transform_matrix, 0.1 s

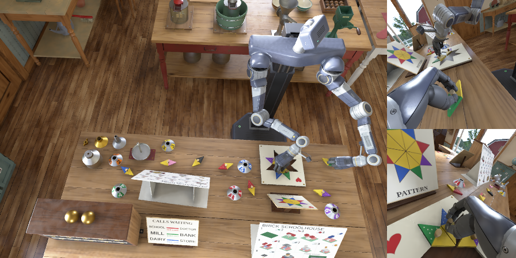R 573 -19 41, 28 -1 -96, 45 -88 14, 10, tips 15 33 125, 24 58 125, 6 59 125, -10 43 56, -22 42 51. L 490 306 51, -29 -24 -93, -18 97 -19, 6, tips 15 -34 124, 24 -52 125, 6 -58 125, -10 -40 61, -21 -40 55. Base. Camera 1218 -501 1664, -49 -4 -87, -7 100 -1
right matrix: 0.850 0.447 0.279 0.573 0.469 -0.883 -0.014 -0.019 0.240 0.143 -0.960 0.041; gripper: 0.010; thumb: 0.015 0.033 0.125; index: 0.024 0.058 0.125; middle: 0.006 0.059 0.125; ring: -0.010 0.043 0.056; little: -0.022 0.042 0.051
left matrix: -0.941 -0.182 -0.285 0.490 -0.115 0.965 -0.235 0.306 0.318 -0.189 -0.929 0.051; gripper: 0.006; thumb: 0.015 -0.034 0.124; index: 0.024 -0.052 0.125; middle: 0.006 -0.058 0.125; ring: -0.010 -0.040 0.061; little: -0.021 -0.040 0.055
base: 0.000 0.000 0.000

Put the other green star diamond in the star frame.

right matrix: 0.850 0.448 0.279 0.572 0.470 -0.883 -0.014 -0.019 0.240 0.143 -0.960 0.044; gripper: 0.017; thumb: 0.015 0.029 0.125; index: 0.024 0.061 0.125; middle: 0.006 0.063 0.125; ring: -0.010 0.042 0.056; little: -0.021 0.041 0.052
left matrix: -0.927 -0.265 -0.265 0.490 -0.196 0.945 -0.260 0.296 0.319 -0.189 -0.929 0.074; gripper: 0.000; thumb: 0.016 -0.042 0.121; index: 0.023 -0.049 0.124; middle: 0.006 -0.054 0.123; ring: -0.010 -0.040 0.059
